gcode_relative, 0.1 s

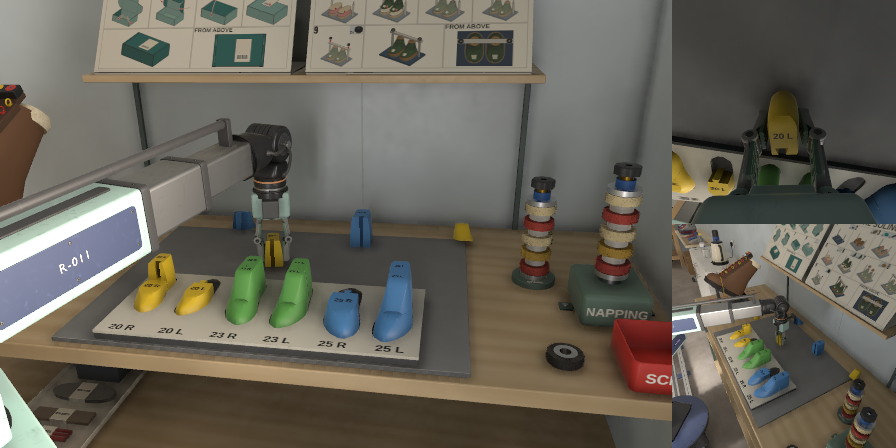R 688 255 39, -1 1 -100, 78 -63 -1, 35. Base. Camera 38 -641 532, 63 68 -37, 73 -68 -2

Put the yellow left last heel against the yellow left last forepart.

G91 G1 X-21.7 Y-1.8 Z6.5 A0.6 B0.9 C-2.0 S23.9
